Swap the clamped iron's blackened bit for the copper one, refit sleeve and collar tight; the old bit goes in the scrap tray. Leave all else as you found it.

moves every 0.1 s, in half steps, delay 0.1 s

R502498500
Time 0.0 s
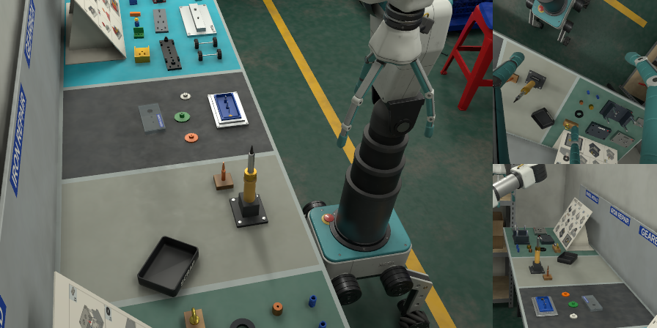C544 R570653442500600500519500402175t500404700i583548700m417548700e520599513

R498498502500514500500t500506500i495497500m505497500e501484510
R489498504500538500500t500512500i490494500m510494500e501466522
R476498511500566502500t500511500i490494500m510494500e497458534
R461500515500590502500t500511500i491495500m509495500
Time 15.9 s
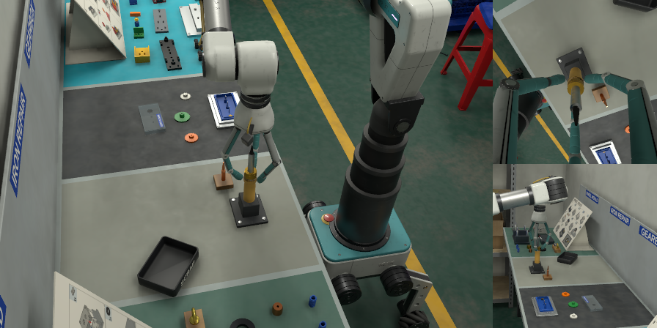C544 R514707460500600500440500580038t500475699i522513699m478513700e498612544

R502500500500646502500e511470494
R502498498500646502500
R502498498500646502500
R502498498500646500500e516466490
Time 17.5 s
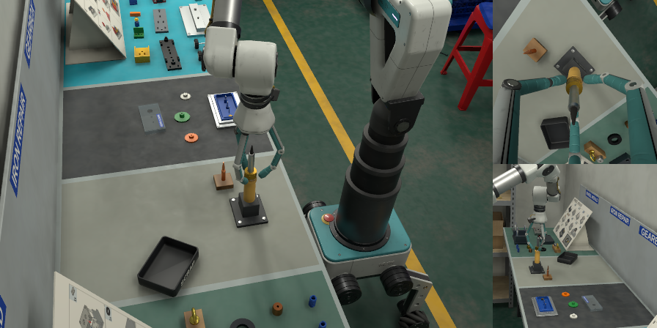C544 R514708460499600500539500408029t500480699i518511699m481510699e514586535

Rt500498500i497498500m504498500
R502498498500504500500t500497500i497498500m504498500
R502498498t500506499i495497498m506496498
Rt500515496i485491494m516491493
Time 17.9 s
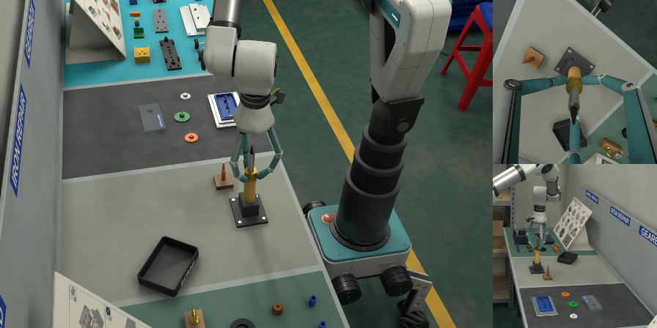C544 R514708460500600500531500405025t500480699i516509699m484509700e514585535

R502500498500496500500t500523493i475485489m526485488
R502498498500472500500t500520493i476486490
R502498498500442500500t500516494i481489492m520487491
R502498498500406500500
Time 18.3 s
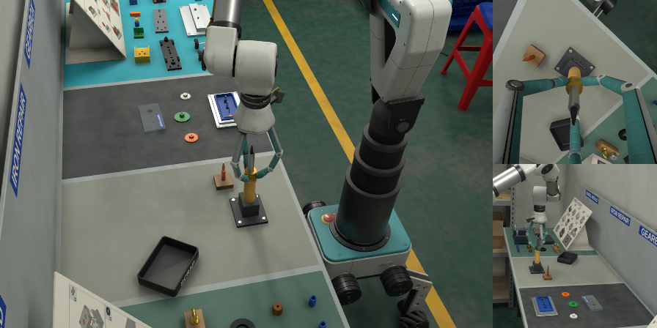C544 R514708460500600500545500411022t500482699i514509698m485509699e513587535

R502498498500378500500t500516495
R502498498500362500500m521488491
R502498498502356500500t500517495i480488492m522488491
R502498498502356500500
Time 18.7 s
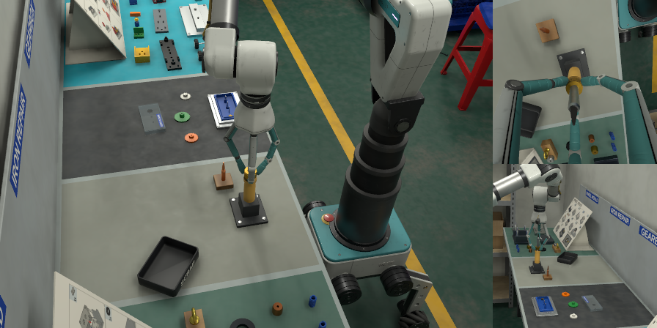C544 R514708460500600500595500468022t500482698i514509698m485509699e507594539

R502498498500354500500m522487491e476540515
R502498498500354500500t500517494
R502498498500354500500i479488491
R503498496500354500500t500516495i481489492m520488492
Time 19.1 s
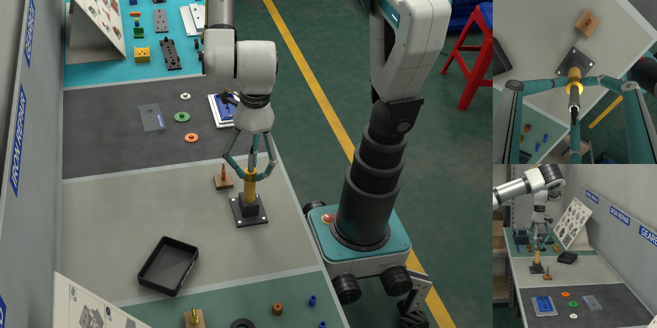C544 R514708460500600500584500554022t500482698i514509698m485509699e503601542

R503498496500354500500
R503498496500354500500t500518494i478486490m523486490
R505498497500354500500t500520493i475484489m526484488e487534506
R505498497500354500500t500522492i472483487m529482486
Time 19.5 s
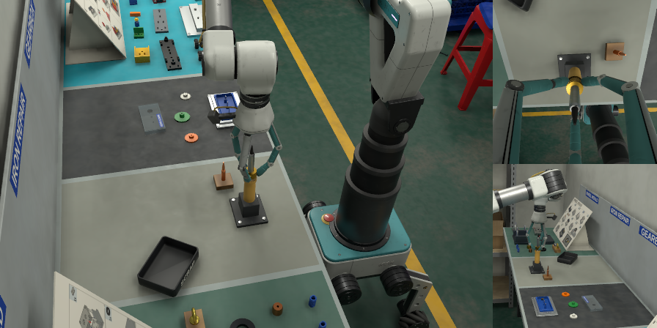C544 R514708460500600500512500599022t500483698i514509698m485509699e499608544

R505498497500354500500
R504496499500356500500
R504496499500356500500e491526507
R504496499500354500500
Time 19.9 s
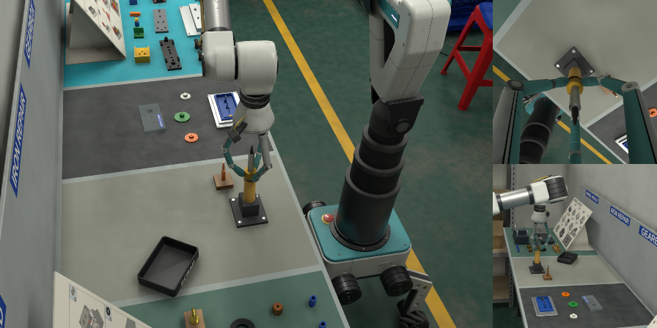C544 R514707460500600500439500579021t500483698i514510698m485509699e498612544

R504498499500354500500t500519493i476485489m526484488
R504498499500354500500t500521493i474483488m528483487
R504496499500354500500t500522492i472483487m530482486
R504496499502354500500t500515495i481488492m521487491e496520499
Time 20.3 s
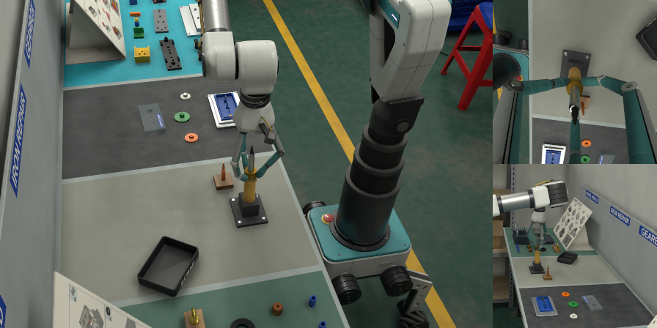C544 R514707460500600499400500491021t500483698i514510698m485509699e496618546

R502496498502358500500
R502496498502376500500t500517494i478486490m524486489
R502496498500402500500t500511497i486491494m516491494
R502496498500442500500t500504499i495497498m506497498
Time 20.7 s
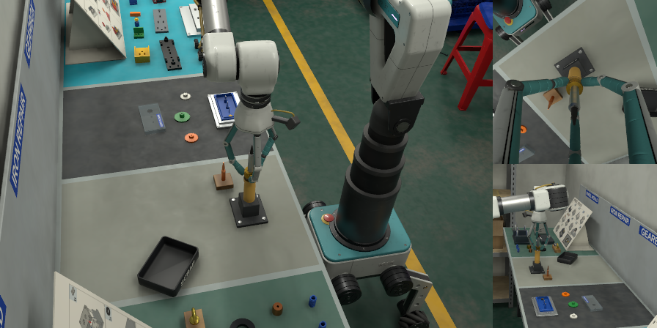C544 R514707460500600500430500429022t500483698i514510698m485509699e496620545

R502498498500484500500t500499500i501500500m500501500
R502498498500532500500i501501500m499501500
R502498498500570500500t500499500i502501500m499501500e502488498
R502498498500604500500t500498500i502501500m499501500
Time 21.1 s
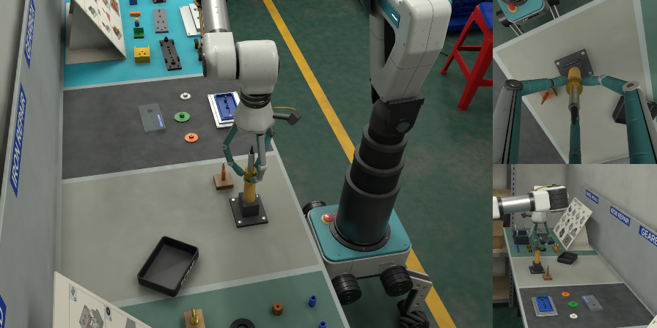C544 R514707460500600500433500426026t500480699i516511699m483511699e496621546

R502498498500624500500t500497500i503502500m497501500
R502498498500634500500
R502498500500638500500i503501500m497501500e504482499
R502498500500640500500t500499500
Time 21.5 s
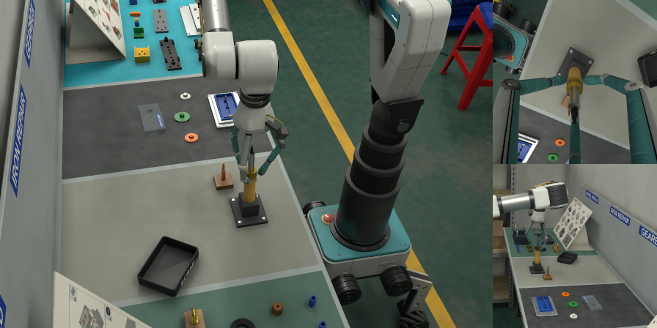C544 R514707460500600500400500490033t500477699i519513699m480512699e496618545

R502498498500640502500t500498501i502500501
R504500499500640502500i502500501e507478493
R502500498500640500500
R502498498500640500500t500499500e509470495
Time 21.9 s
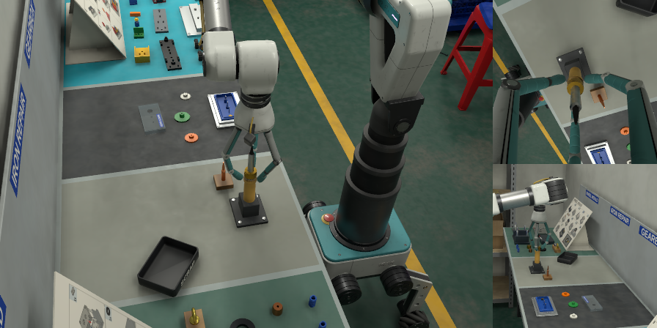C544 R514707460500600500427500569037t500475700i522513700m479513699e497614545

R502498500500640500500
R502498498500640502500
R502498498500640502500
R502498498500640500500
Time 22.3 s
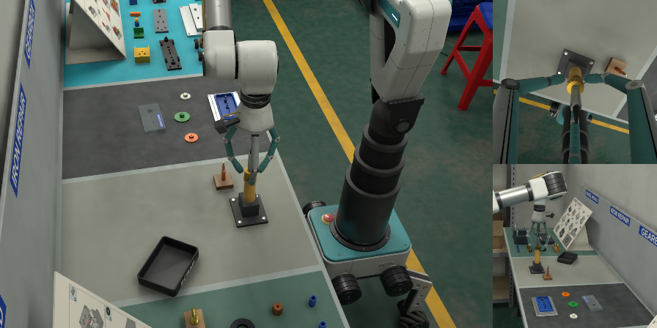C544 R514707460500600500514500599037t500474699i522513700m479513699e500607543

R502498498500640500500e513470492
R502498500500640500500
R502498498500640502500
R502498498500642502500
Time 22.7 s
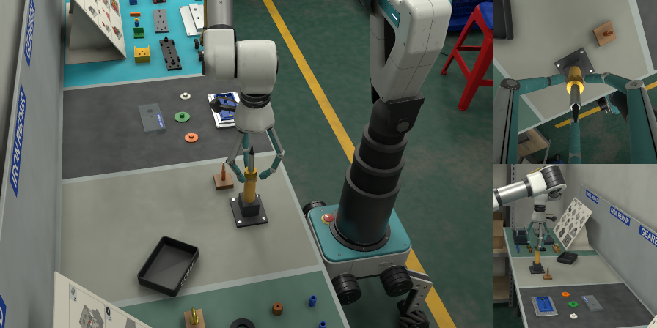C544 R514707460500600500584500554037t500474699i522513700m479513699e502601542

R502498498500642500500e522462487
R502498498500640500500
R502498498500640500500
R502498498500640500500
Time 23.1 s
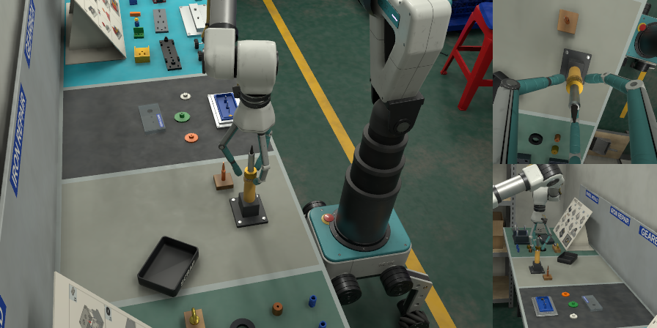C544 R514707460500600500596500472037t500474699i522513700m479513699e507594539

R502498500500634500500t500503500i497498500m502498500
R502500500500608500500t500505500i495497500m504497500
R500498500500578502500t500505500m504498500
R502498498500542500500t500505500i495497500m504498500
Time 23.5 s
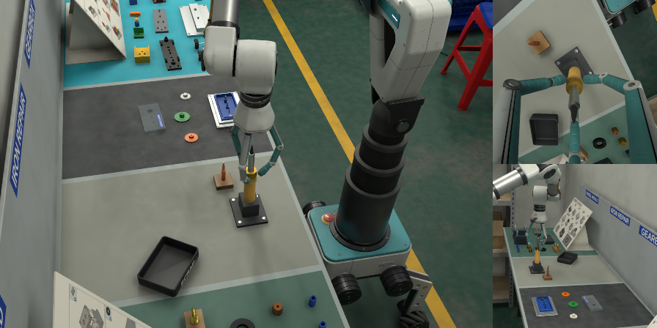C544 R514707460500600500555500417028t500479699i517510700m482510699e511588537

R502498498500518500500t500501500i499499500m501500500
Rt500507498i491495497m509495497
Rt500516494i480489492m521488492
Rt500525490i469483485m530482486
R502498498500496500500
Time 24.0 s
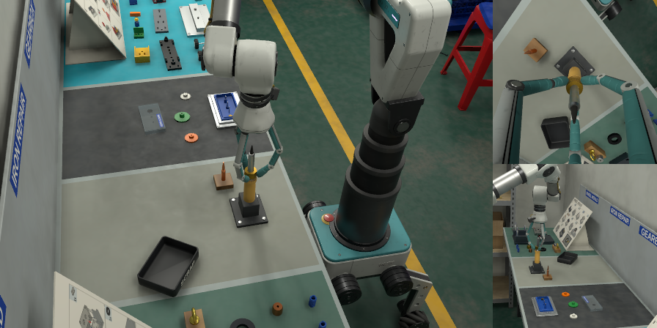C544 R514707460500600500549500413022t500482699i515508699m485509699e512588536

R502498498500472500500
R503498496500442500500t500522492m528481486
R503498496500406500500
R503498496500380500500
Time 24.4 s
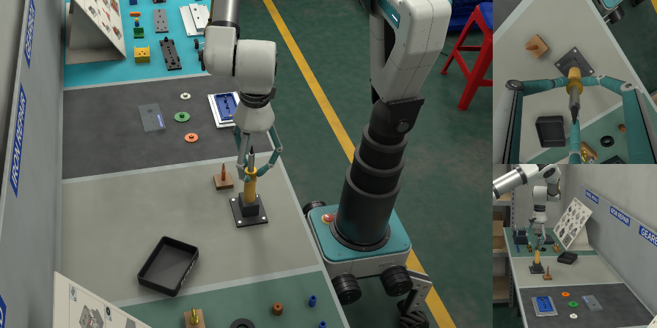C544 R514707460500600500566500425021t500483698i514509699m485509699e509591538

R503498496500362500500
R503498496500356500500e474540514
R503498496500356500500
R503498496500356500500i472483487m529483487
